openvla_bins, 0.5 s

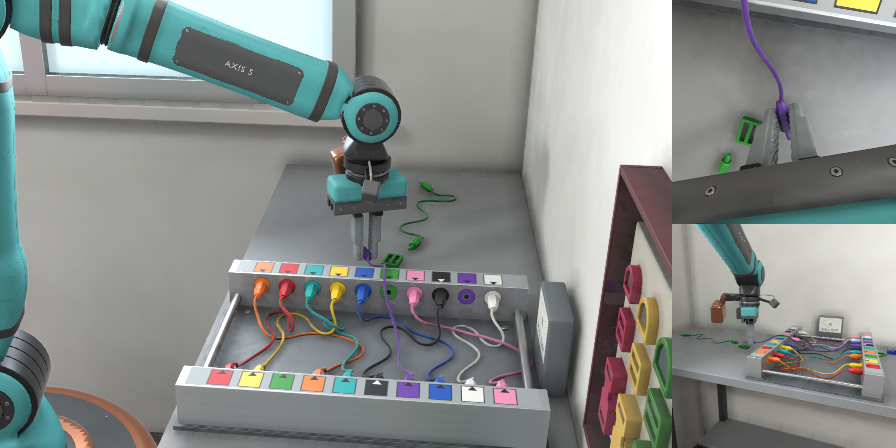R 45 40 1381, -1 91 42, -97 10 -23, 12. Camera 651, 0 -91 -41

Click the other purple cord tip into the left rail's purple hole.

172 124 57 127 156 141 1
